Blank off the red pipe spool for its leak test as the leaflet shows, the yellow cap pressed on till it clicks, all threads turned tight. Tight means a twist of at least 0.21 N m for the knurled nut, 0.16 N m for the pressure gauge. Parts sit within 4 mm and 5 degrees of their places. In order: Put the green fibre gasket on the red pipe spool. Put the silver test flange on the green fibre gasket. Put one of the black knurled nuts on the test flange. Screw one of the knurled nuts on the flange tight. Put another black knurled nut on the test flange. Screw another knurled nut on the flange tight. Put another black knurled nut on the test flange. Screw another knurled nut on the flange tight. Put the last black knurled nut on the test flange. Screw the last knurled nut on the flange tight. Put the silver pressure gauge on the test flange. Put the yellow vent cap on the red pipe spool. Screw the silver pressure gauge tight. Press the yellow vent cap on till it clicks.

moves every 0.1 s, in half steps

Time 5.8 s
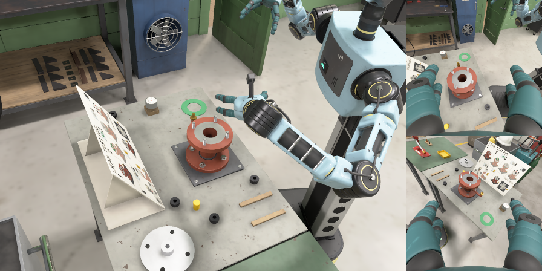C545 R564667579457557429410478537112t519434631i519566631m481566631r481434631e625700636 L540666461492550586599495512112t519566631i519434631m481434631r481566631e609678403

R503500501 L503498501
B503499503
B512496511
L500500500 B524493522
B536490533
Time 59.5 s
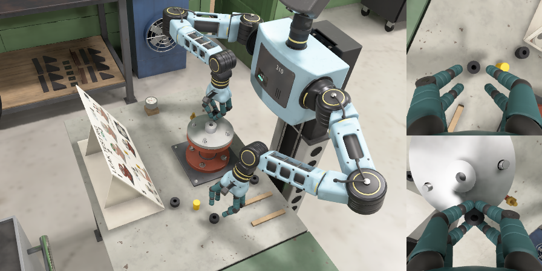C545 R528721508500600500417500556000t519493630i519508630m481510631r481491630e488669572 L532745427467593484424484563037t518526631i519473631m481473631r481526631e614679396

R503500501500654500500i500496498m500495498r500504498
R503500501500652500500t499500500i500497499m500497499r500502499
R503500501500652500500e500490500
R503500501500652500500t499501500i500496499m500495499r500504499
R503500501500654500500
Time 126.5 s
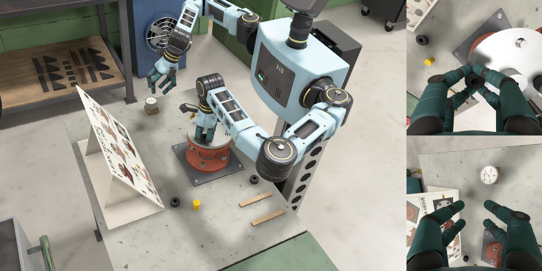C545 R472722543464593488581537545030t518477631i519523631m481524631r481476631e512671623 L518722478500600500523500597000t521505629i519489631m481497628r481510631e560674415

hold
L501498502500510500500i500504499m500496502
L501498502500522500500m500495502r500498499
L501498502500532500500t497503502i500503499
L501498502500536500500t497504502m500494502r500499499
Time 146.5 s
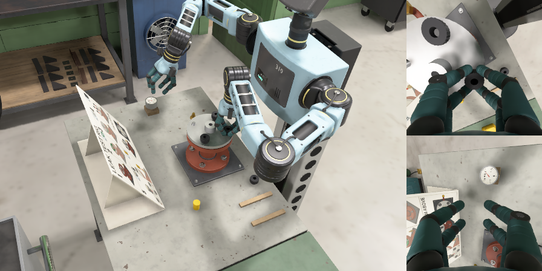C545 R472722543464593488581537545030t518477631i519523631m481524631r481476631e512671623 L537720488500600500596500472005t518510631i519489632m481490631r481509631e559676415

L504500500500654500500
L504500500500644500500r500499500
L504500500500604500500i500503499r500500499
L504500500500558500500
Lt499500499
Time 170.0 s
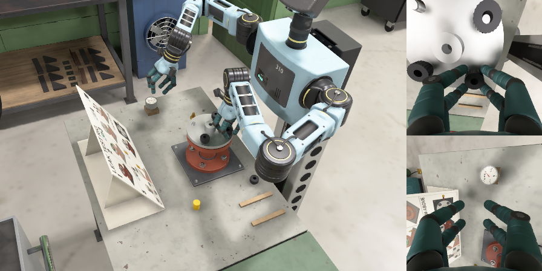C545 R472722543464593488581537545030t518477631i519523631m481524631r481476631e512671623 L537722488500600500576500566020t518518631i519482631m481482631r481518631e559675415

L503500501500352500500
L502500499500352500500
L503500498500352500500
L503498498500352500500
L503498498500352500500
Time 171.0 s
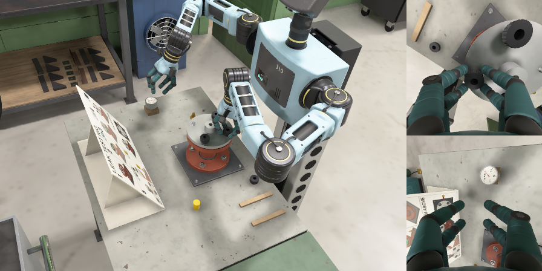C545 R472722543464593488581537545030t518477631i519523631m481524631r481476631e512671623 L537722488500600500406500534020t518518631i519482631m481482631r481518631e559676415

L503498498500352500500
L503498498500352500500
L502500499500352500500
L503500501500352500500
L503500501500352500500
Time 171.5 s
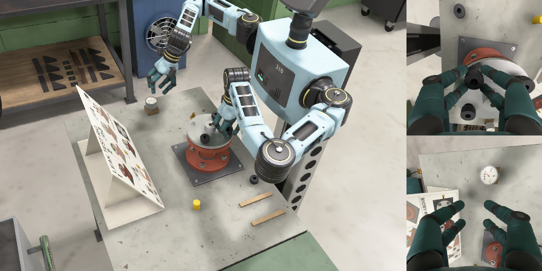C545 R472722543464593488581537545030t518477631i519523631m481524631r481476631e512671623 L537722488500600500423500436020t518518631i519482631m481482631r481518631e559677415

L503500501502352499500
L502500499502360499500
L503500498502398499500
L503498498500444500500
hold
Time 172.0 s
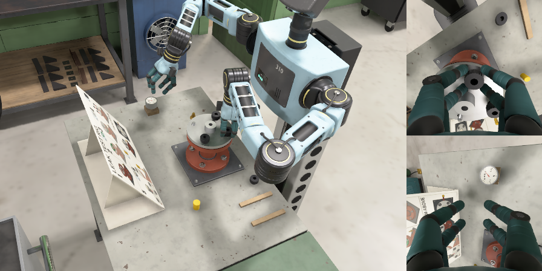C545 R472722543464593488581537545030t518477631i519523631m481524631r481476631e512671623 L537722488500600500494500400020t518518631i519482631m481482631r481518631e559677415

hold
hold
hold
L503500501500504500500t500495500i500505500m500505500r500495500
L503500501500512500500
L502500499500530500500t500495500i500505500m500506500r500494500
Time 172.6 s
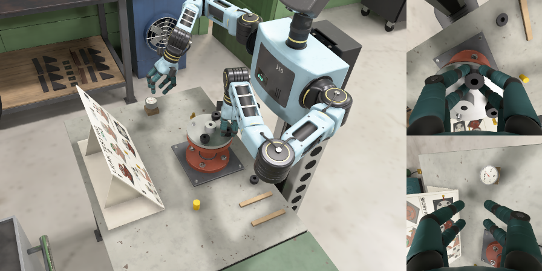C545 R472722543464593488581537545030t518477631i519523631m481524631r481476631e512671623 L537722488500600500495500400012t518514631i519486631m481486631r481514631e559677415

L503500498500552500500t500499500i500501500m500501500r500498500
L503500498501588502500t500497498i500506497m500506497r500493497
L504500500501620502500t500491496i500514494m500513494r500486494
L503500501500642500500t500488495i500519492m500518492r500481492
L503498501498650501500i500516493r500484493
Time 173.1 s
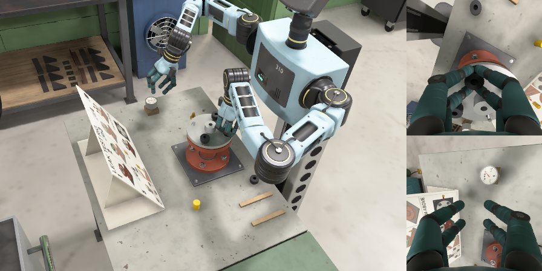C545 R472722543464593488581537545030t518477631i519523631m481524631r481476631e512671623 L537722488500600500431500427000t519508629i519492629m481492629r481508630e559677415

L502498499498654501500
L502498499501654502500
L502498499500654500500
L502498499500654500500
L502498499498654501500
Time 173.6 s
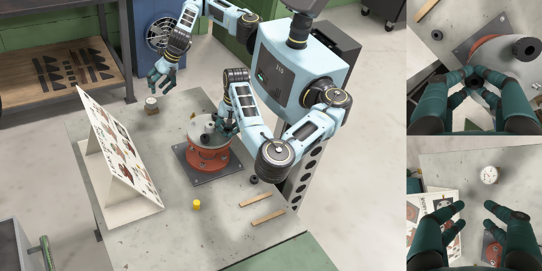C545 R472722543464593488581537545030t518477631i519523631m481524631r481476631e512671623 L537722488500600500401500516000t519507629i519492629m481493629r481508630e559677415

L502498499501654502500
L503498501501654502500
L503498501501654502500
L503498501500656500500
L503498501498656501500
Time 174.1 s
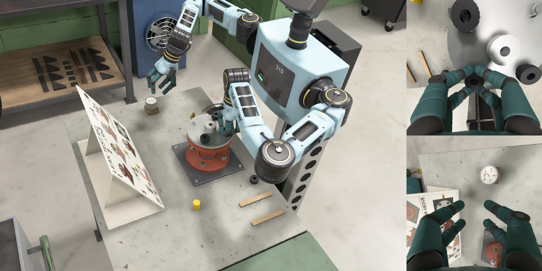C545 R472722542464593488581537545030t518477631i519523631m481524631r481476631e512671623 L537722488500600500478500598000t519507629i519492629m481493629r481508630e559677415

L503498501500654500500
L503498501501654502500e502488496
L503498501500654500500
L503498501501654502500
L503498501500654500500
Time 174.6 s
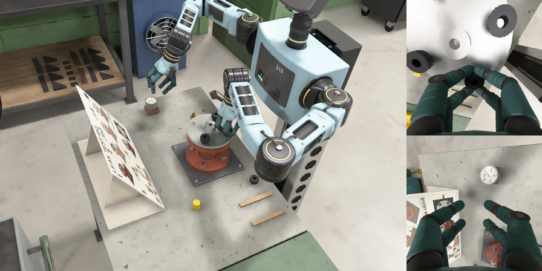C545 R472722542464593488581537545030t518477631i519523631m481524631r481476631e512671623 L537722488500600500576500565000t520506628i519491630m481494629r481508630e559675415

L503498501500650500500t499495498i500513494m500511495r500487494
L503498501500624500500t499495498i500515493m500511495r500485493
L503500501500496500500i500515493m500508495r500485493
Lm500506496
hold
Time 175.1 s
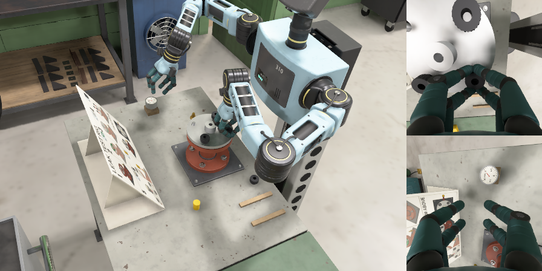C545 R472722542464593488581537545030t518477631i519523631m481524631r481476631e513671623 L537722487500600500593500536000t521505628i519491630m481496628r481508630e559675415

hold
hold
L503498501500508500500t498497498i500513494m500508496r500488494
L503498501500520500500t498498499i500511495m500506497r500490495
L504498502500530500500i500510496m500505498
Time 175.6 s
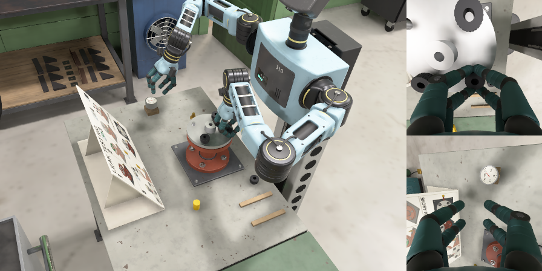C545 R472722542464593488581537545030t518477631i519523631m481524631r481476631e512671623 L537722487500600500594500533000t521505628i519491630m481496628r481508630e559675415

L504498502500536500500
L504498502500538500500i500511495
L504498502500536500500i500511495r500490495
L504498502500526500500t498500500i500510496m500502499r500490496
Lt497502501i500510496m500500499r500491496
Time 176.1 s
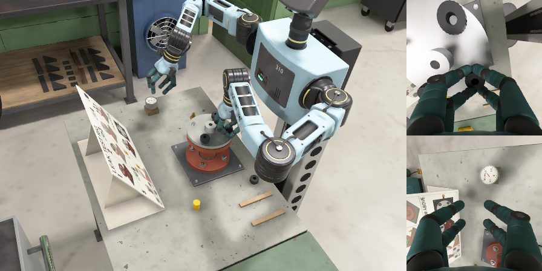C545 R472722542464593488581537545030t518477631i519523631m481524631r481476631e513671623 L537722487500600500599500512000t522503628i519489631m481499627r481510631e559675415

Li500509497m500498500r500492497
Lt497503501i500508497m500497501r500493497
Lt497504502i500507498m500496502r500494498
Li500506498m500495502r500495498
L503500501500500500500t497505502
Lr500495498
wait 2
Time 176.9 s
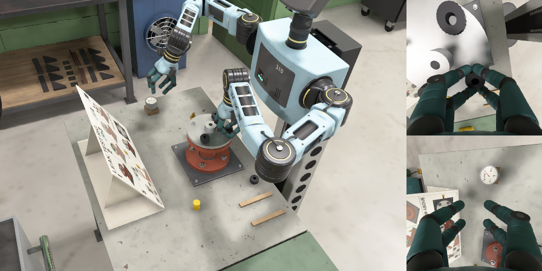C545 R472722543464593488581537545030t518477631i519523631m481524631r481476631e513671623 L537722487500600500599500512000t522504628i519488631m481498627r481511631e559675415

L504500502500488500500t498505501i500505498m500494502r500496498
L506496501500474500500t498509502i500499499m500489503r500502499
L506478501500474500500t498516503i500492500m500482504r500509500
L504456500501482502500t498518503i500488501m500479504r500513501
L502436480500486504500t498517502i500489501m500479503r500512501
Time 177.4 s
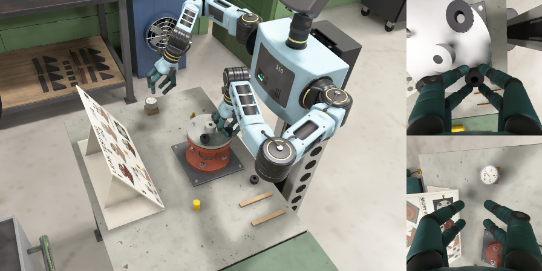C545 R472722542464593488581537545030t518477631i519523631m481524631r481476631e512671623 L537720487500600500597500525019t520517631i519483631m481486630r481517631e559674415

L499432456498480508500t498508500i500493500r500507500
L497448422498464513500t499502500i500497500m500496500r500503500
L496470397502446518500t499499500
L496492383504432518500
L496504378506424517500m500501500
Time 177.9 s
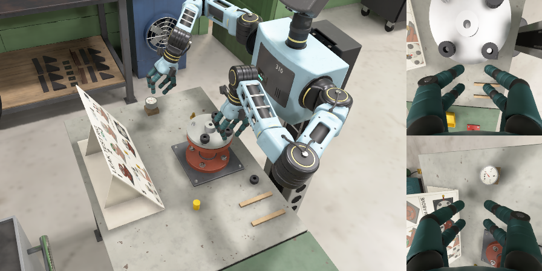C545 R472722543464593488581537545030t518477631i519523631m481524631r481476631e512671623 L536710475492600500589507545032t519524631i519476631m481476631r481524631e572670405

L494510379507418515500
L492512383506416513500
L490518384504414514500
L488522385502416518500
L487526386499418522500
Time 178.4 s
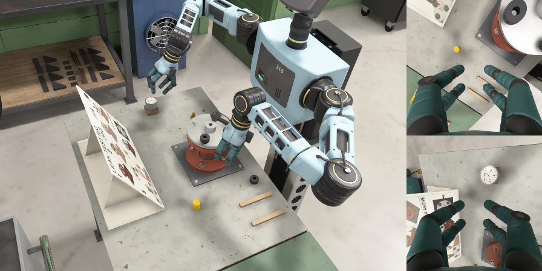C545 R472722542464593488581537545030t518477631i519523631m481524631r481476631e512671623 L533713449481598496544512589031t519523631i519476631m481476631r481524631e595672396

L487528386497422525500
L490532389497430525500
L496536397498440527500
L504534418499454522500
L511528442500468516500
